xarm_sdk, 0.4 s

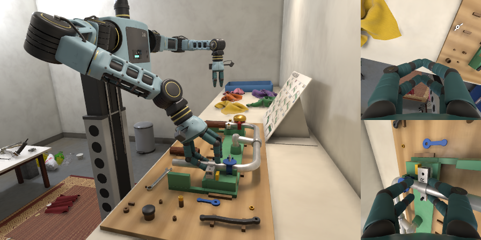R 491 -364 86, 54 -1 -84, -84 1 -54, 27, tips 19 -21 131, 19 22 131, -19 22 131, -19 -21 131. L 404 368 204, 0 0 -100, 25 -97 0, 0, tips 19 7 128, 19 -3 126, -19 -4 126, -19 6 127. Base. Camera 597 -934 364, -31 92 -26, 95 30 -6
right.set_servo_cartesian([491.1, -363.9, 85.7, -147.6, -0.1, -90.7])
right.set_gripper_position(205)
right.move_thumb(18.7, -21.3, 131.1)
right.move_index(18.6, 21.8, 130.7)
right.move_middle(-18.6, 22.0, 131.2)
right.move_ring(-18.6, -21.5, 130.9)
left.set_servo_cartesian([404.4, 367.9, 204.2, -179.8, 0.2, 14.5])
left.set_gripper_position(0)
left.move_thumb(18.6, 7.3, 127.6)
left.move_index(18.6, -2.6, 125.5)
left.move_middle(-18.6, -4.1, 126.2)
left.move_ring(-18.6, 6.0, 126.6)
base.move(0.0, 0.0, 0.0)

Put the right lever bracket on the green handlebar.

right.set_servo_cartesian([490.4, -364.8, 107.7, -152.0, -0.3, -91.0])
right.set_gripper_position(204)
right.move_index(18.6, 21.7, 130.6)
right.move_middle(-18.6, 21.3, 131.1)
right.move_ring(-18.6, -21.0, 131.2)
left.set_servo_cartesian([404.1, 367.9, 204.4, -179.8, 0.2, 14.5])
left.set_gripper_position(34)
left.move_thumb(18.6, 12.2, 130.4)
left.move_index(18.6, -8.8, 128.6)
left.move_middle(-18.6, -10.2, 129.3)
left.move_ring(-18.6, 11.2, 129.6)
base.move(-0.1, -0.1, 0.0)
